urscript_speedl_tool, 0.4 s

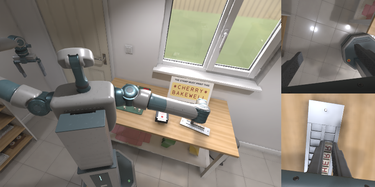R 526 1072 796, 0 100 0, 47 0 88, 18. L -783 655 893, 0 100 0, 98 0 18, 128. Base. Camera 1112, 3 67 74, 100 -4 0

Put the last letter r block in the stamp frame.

speedl(in_tool([0.001, 0.000, 0.003, -0.01, 0.01, 0.00]), a=5) # right
rq_move(255) # right
speedl(in_tool([0.000, 0.000, 0.000, 0.00, 0.00, 0.00]), a=5) # left
rq_move(0) # left
set_base([0.000, 0.000, 0.000])
